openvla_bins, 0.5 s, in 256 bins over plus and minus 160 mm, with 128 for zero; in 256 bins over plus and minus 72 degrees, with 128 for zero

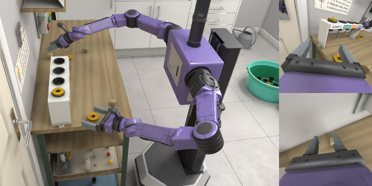R -541 -284 1650, -89 33 33, 6 -63 78, 48. L -218 104 1203, -93 -21 31, 38 -56 74, 94. Base. Camera 961, 8 -77 -63

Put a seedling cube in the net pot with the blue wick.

121 126 142 127 129 129 129 128 128 128 128 128 128 255 128 128 128
